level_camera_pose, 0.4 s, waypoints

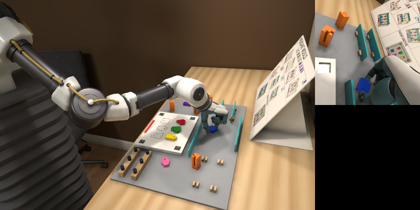R 151 532 735, 0 100 0, 84 0 54, 13, tips 15 27 124, 15 67 125, 6 43 71, -10 40 63, -21 39 57. Base. Camera 559, -5 49 87, 99 10 0
R538633434500600500584500554013t500500500i500500500m500500500r500500500l500500500 B500500500

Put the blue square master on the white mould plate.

R530618437499600500592501540000t501511497i501489497m500500495r500500495l500501496
